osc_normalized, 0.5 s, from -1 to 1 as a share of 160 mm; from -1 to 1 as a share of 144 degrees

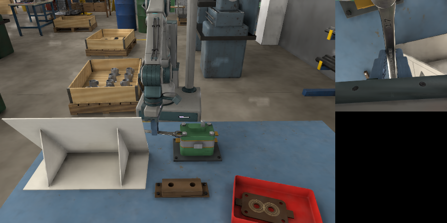R 508 32 118, 0 0 -100, 100 -5 0, 16. Base. Camera 1234 164 635, -86 -10 -51, -11 99 -1

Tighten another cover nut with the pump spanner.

[-0.010, 0.046, 0.007, -0.001, 0.000, 0.000, 1.00, 0.000, 0.000, 0.000]
